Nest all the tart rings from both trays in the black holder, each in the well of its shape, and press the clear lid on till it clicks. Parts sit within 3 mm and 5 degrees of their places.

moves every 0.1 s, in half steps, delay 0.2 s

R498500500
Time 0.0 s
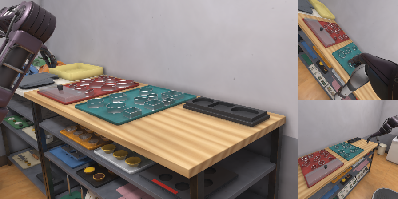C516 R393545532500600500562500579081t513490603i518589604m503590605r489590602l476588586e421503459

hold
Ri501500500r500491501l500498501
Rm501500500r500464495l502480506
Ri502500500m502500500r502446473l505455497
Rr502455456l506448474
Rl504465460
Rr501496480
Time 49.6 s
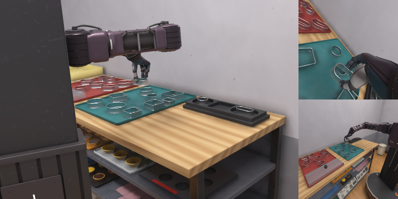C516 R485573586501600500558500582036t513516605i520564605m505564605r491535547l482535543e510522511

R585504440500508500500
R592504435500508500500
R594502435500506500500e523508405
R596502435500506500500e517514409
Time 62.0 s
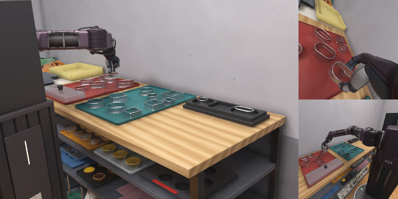C516 R449578656500600500518500598043t513511604i520566605m505566605r492533550l482534544e442525567

R528498501500510500500
hold
hold
hold
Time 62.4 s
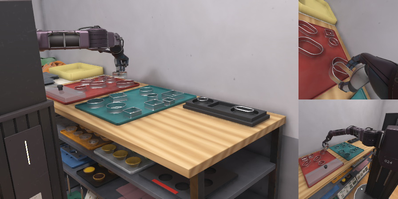C516 R456578657499600500526501596043t513511605i520566605m505566605r492534548l482535543e442525568

R496498500500500498500r500501499l500501499 B496500496
B486499485
B472498469
B459498453
B449499442
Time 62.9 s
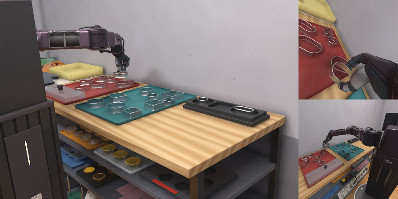C516 R462578653501600499529501596043t513511605i520566605m505566605r492535547l482535543e449525562

R502498494 B444499437
R496496496502500500500 B444499438
R496498500 B450499443
B460499454
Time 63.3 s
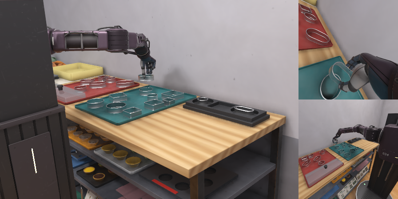C516 R506578616500600500546500589043t513511605i520566605m505566605r492535547l482536542e473525532

B473499469
B486499484
B490496487
B481492476
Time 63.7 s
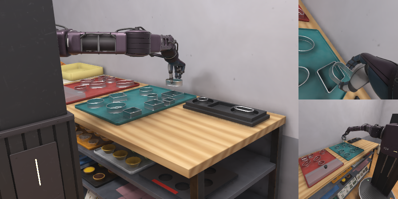C516 R526578593500600500555500584043t513511605i520566605m505566605r492535547l482536542e485525513

B465487458
B452483443
B445481435
B445481434
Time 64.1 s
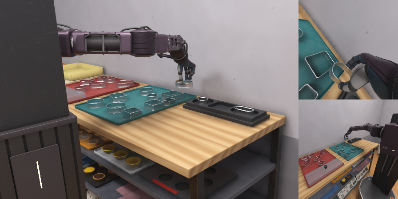C516 R542578577501600499561500579043t513511605i520566605m505566605r492535547l482536542e498525495

B449482439
B459485451
B472490466
B487495484
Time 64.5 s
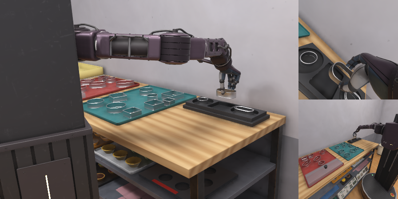C516 R577578528500600500575500566043t513511605i520566605m505566605r492535547l482536542e515525462

hold
hold
hold
hold
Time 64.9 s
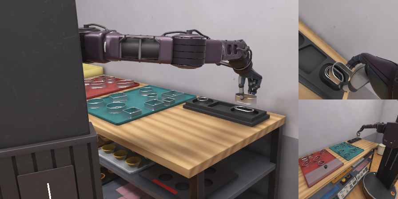C516 R580578522500600500577500564043t513511605i520566605m505566605r492535547l482536542e518525456

hold
hold
R496498504
hold
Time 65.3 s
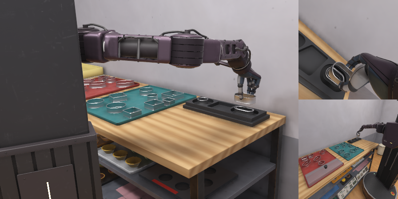C516 R581578521500600500577500564043t513511605i520566605m505566605r492535547l482536542e518525456

hold
hold
R497500510500498500500
R499500518
R499502516498498500500
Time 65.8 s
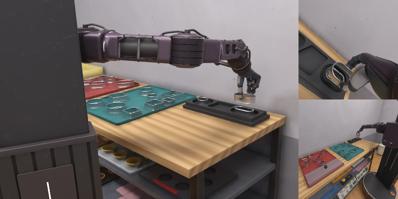C516 R581578521500600500577500564043t513511605i520566605m505566605r492535547l482536542e518525457

R500502506
R498502502
hold
hold
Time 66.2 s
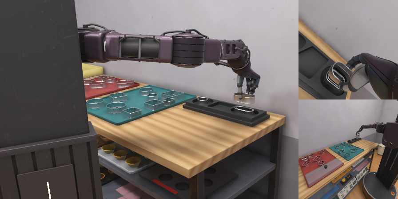C516 R581579523500600499576501564043t513511605i520566605m505566605r492535547l482536542e519526459

hold
R496512502496498496500
R494524502492498494500
R496528502492498494500
R498524502
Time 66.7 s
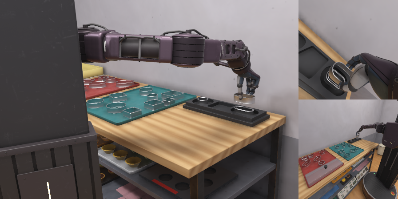C516 R581581523502600497576500565043t513511605i520566605m505566605r492535547l482536542e519526459

R498518500
R496512500
R498506498
R500504498
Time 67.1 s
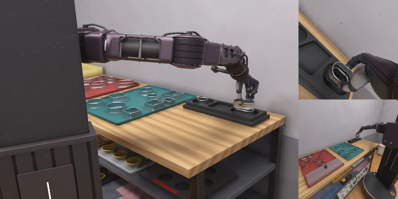C516 R581585523503600495576500565043t513511605i520566605m505566605r492535547l482536542e519527460

R500506498
R498508502
R496508502
hold
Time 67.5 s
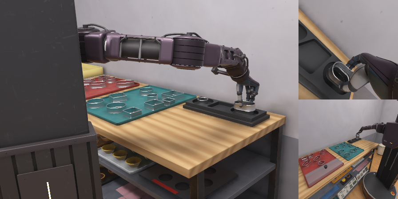C516 R581587523503600495576500565043t513511605i520566605m505566605r492535547l482536542e519528460

hold
hold
R498508500504502502500
R500518500508502504500
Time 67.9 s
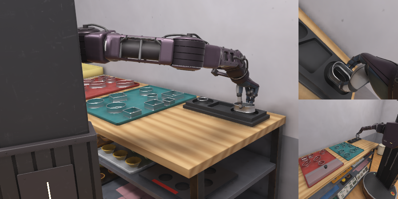C516 R581588523503600495576500565043t513511605i520566605m505566605r492535547l482536542e519528460

R500522498506502504500
R500518500
hold
R498502502
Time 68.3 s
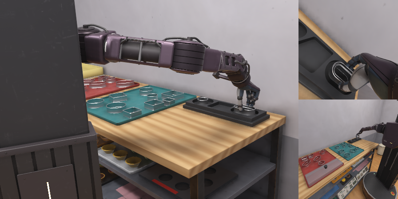C516 R581591523501600499576500565043t513511605i520566605m505566605r492535547l482536542e519531460

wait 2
R496500502t500507499i500497500m500497499
Rt500501500i500499500m500499500
Rt500498500i500502500m500502500
R498494500t500496500i500504500m500504500
R498478500t500490500i500511500m500511500r500500501l500500501
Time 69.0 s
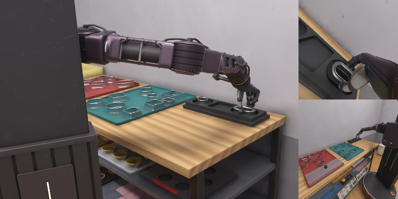C516 R581592523501600499576500565046t513509605i520568605m505568605r492535547l482536542e519531460

R498458502t500490500r500499505l501497503
R493444514502502502500t500494500r500499504l500499503
R491446524504504502500i500502500m500502500l500498505
R491480524r500500502
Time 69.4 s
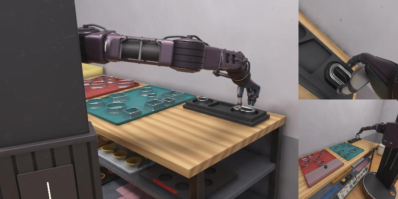C516 R581584524500600499577500564065t513500605i520578605m506578605r492534551l482534545e519528460

R493518514l500500503
R496528506l501500501
Rr500500502l501500501
R496502502
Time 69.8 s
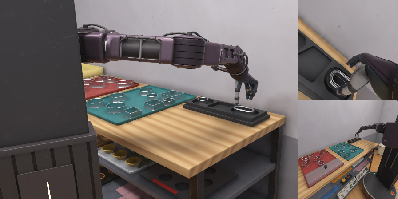C516 R580586526500600500578500563065t513501605i520578605m506578606r492534552l482533548e519528461

Rl500500501
Rr500500502l500500501
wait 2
B503501504
B512505514
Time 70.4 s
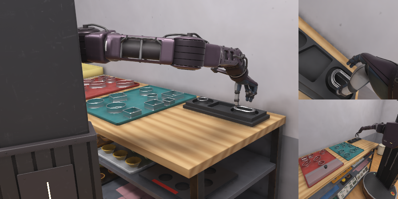C516 R580586526500600500578500563065t513501605i520578605m506578606r492534555l482533550e519528461

B525510529
B539516545
B549521557
B556525566
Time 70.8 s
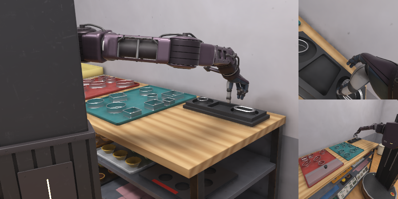C516 R569586545500600501573500569065t513501605i520578605m506578606r492534555l482533550e513528476

R496498500500502500500 B559526570
B559526570
R498498498 B555524565
B548521557
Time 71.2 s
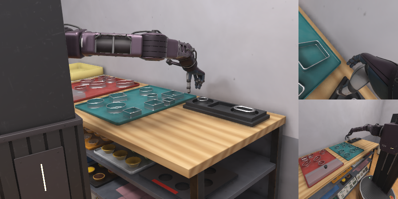C516 R532586593500600500559500581065t513501605i520578605m506578606r492534555l482533550e490528513

B538516546
B526511531
B513505515
B509500510
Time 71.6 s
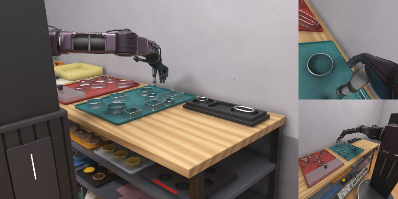C516 R500586621500600500547500588065t513501605i520578605m506578606r492534555l482533550e471528537

B518497520
B533495537
B547494552
B557493563
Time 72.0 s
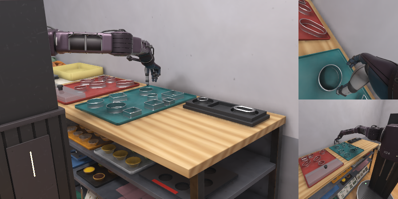C516 R486586637499600501541500591065t513501605i520578605m506578606r492534555l482533550e463528548

B563493569
B565494571
B562494569
B555494562
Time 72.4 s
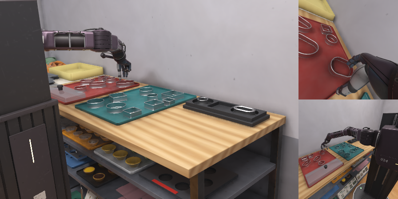C516 R446586673499600500525500597065t513501605i520578605m506578606r492534555l482533550e437528584

B545495551
B533496536
B517498519
hold
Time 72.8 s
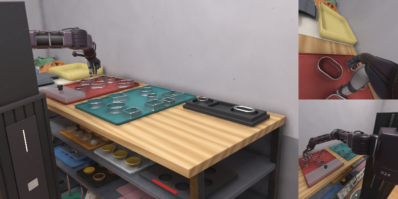C516 R405586699500600500509500600065t513501605i520578605m506578606r492534555l482533550e412528608

hold
hold
hold
hold
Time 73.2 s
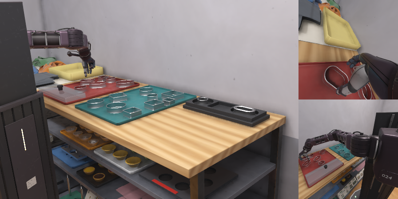C516 R405586698499600500509500600065t513501605i520578605m506578606r492534555l482533550e410528609

hold
hold
R496502498
R490520497
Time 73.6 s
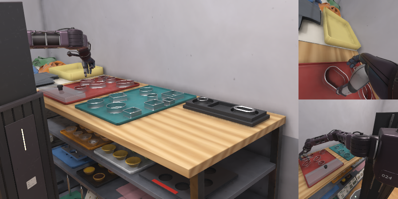C516 R405586698499600500509500600065t513501605i520578605m506578606r492534555l482533550e410528609

R484540497500498498500
R486548497
R492540498
R498524498
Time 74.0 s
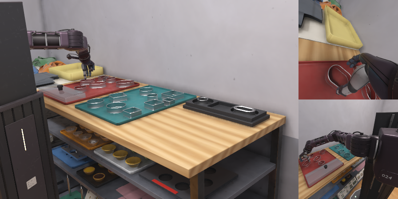C516 R403592698500600500508500600065t513501605i520578605m506578606r492534555l482533550e409530610

R498508498
hold
hold
Rt500510500i500490500m500490500
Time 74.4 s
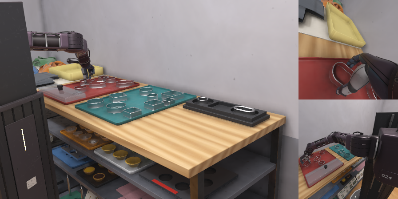C516 R403595698500600500508500600065t513501605i520578605m506578606r492534555l482533550e409532611

Rt500505500i500498500m500498499
Rt500503500i500497500m500497500
Rt500503500i500496500m500496500
Rt500504500i500496500m500495500
Ri500496500m500495500
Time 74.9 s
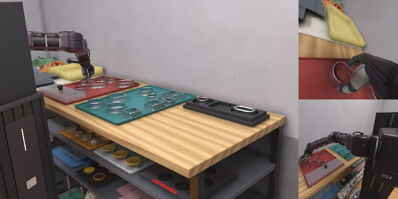C516 R403595698500600500508500600056t513506605i520574606m506574605r492534555l482533550e409532611

Rt500502500i499500500m500499500
Rt500507500i500498500m500497500r500500499l500500499
Rt500512499i500496500m500495499r500500497l500500498
Ri500495500
R498486500t501512499i499494500m500493499l501500498
R498462500t501512499i499493500m499492499r499500498l501500498
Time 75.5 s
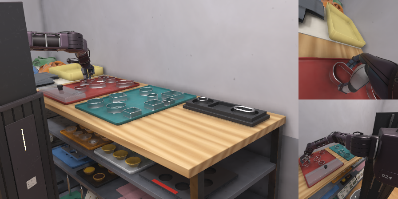C516 R403595698500600500508500600050t513508605i520571606m506571605r492534553l482533548e409532611

R498432498r499500498
R498408496i500493499r500500498l500500498
R512416493
R533450486t500513499r500500498l500500498
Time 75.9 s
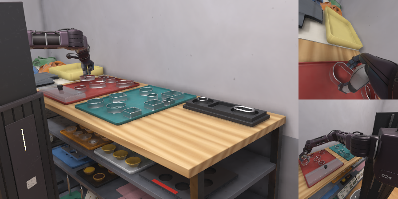C516 R403582698500600500508500600050t513508605i520570605m505570606r492534551l482533546e410526609

R541482482
R527498487
Ri500494500m500494499r500501498l500501499
hold
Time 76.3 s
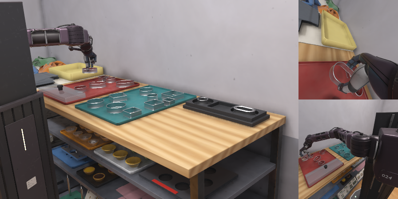C516 R410578696500600500508500600050t513508605i520570605m505570606r492534549l482533545e412524606

R496498500
hold
hold
Rr500501499l500501499 B497501497
B488502487
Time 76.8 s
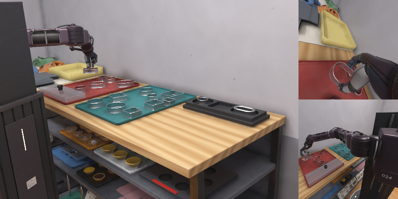C516 R410578696500600500508500600050t513508605i520570605m505570606r492535548l482534544e412524606

B475505472
B462507457
B451510445
B444512437
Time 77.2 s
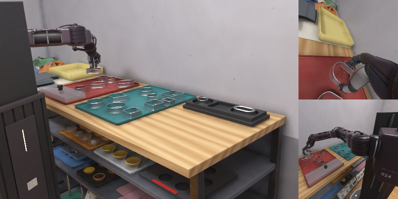C516 R422578689501600500513500599050t513508605i520570605m505570606r492536547l482535543e424524595

B440514432
B441514433
B443513437
B449511443
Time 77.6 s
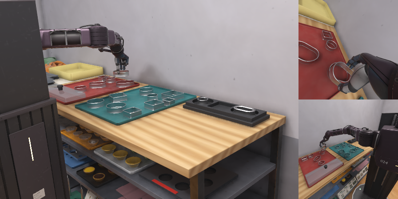C516 R468578655500600500530500595050t513508605i520570605m505570606r492536547l482535543e452524562

B459509454
B472506468
B486503484
B492499490
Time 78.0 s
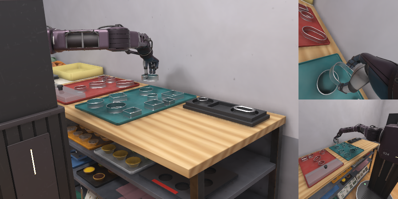C516 R500578621500600500544500590050t513508605i520570605m505570606r492536547l482535543e469524536

B486495484
B473490470
B460486455
B449484443
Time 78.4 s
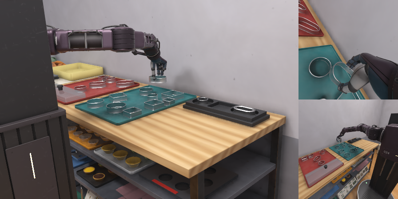C516 R511578611501600499550500587050t513508605i520570605m505570606r492536547l482535543e476524527

B442482436
B439482432
B440482433
B445483438
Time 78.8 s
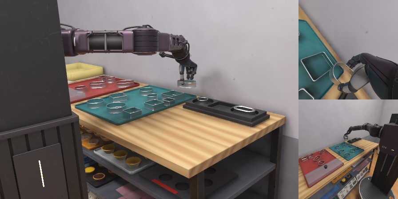C516 R550578571500600500564500577050t513508605i520570605m505570606r492536547l482535543e500524496

B452485446
B463488458
B475492472
B489496487
